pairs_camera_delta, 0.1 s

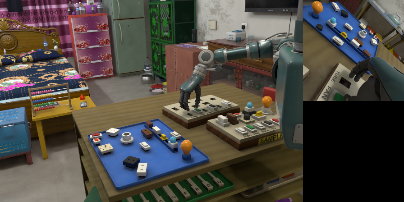R 181 23 1264, 8 94 34, -87 23 -44, 37, tips 15 21 125, 24 73 125, 6 74 126, -10 41 66, -22 39 59. Base. Camera 528, -6 -94 -33

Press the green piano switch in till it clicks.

position x=-26 y=-19 z=-18 rotation rx=-0.2 ry=+0.6 rz=+1.4 grip=+22 thumb thumb_x=+0 thumb_y=-13 thumb_z=+0 index index_x=+0 index_y=+12 index_z=+0 middle middle_x=+0 middle_y=+12 middle_z=+0 ring ring_x=+0 ring_y=+0 ring_z=+0 little little_x=+0 little_y=+0 little_z=+0 | base forward=+0 left=+0 turn_left=+0.0
